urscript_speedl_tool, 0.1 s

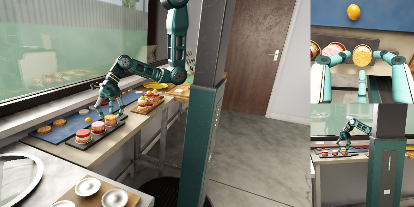R -192 363 818, 0 100 0, 78 0 63, 64, tips 0 -42 152, 35 20 152, -33 19 152. Base. Camera 426, 2 35 94, 100 -4 0

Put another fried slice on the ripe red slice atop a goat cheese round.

speedl(in_tool([0.088, -0.138, -0.039, 0.01, 0.00, 0.03]), a=5)
rq_move(136)
set_thumb([0.000, 0.000, 0.000])
set_index([0.008, 0.009, 0.001])
set_middle([0.000, 0.000, 0.000])
set_base([0.000, 0.000, 0.00])
